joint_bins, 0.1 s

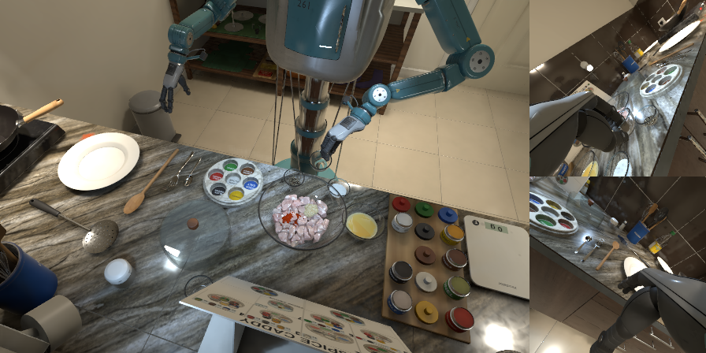R joints -13 41 7 109 35 -58 9, 382 -405 103, 0 0 -100, 100 0 0, 96, tips 15 -12 123, 21 106 124, 4 106 125. L joints 5 51 -49 118 -15 -37 62, 392 186 105, 34 -13 -93, -88 32 -37, 0, tips 16 -39 124, 25 -52 125, 8 -53 125. Torso joints 496. Base. Camera 1050 316 796, -55 -30 -78, -47 88 -1

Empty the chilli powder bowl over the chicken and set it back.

128 128 128 128 128 128 128 255 128 128 128 128 128 128 128 128 128 122 118 135 114 112 141 134 1 128 128 128 128 128 128 128 128 128 128 128 128 128
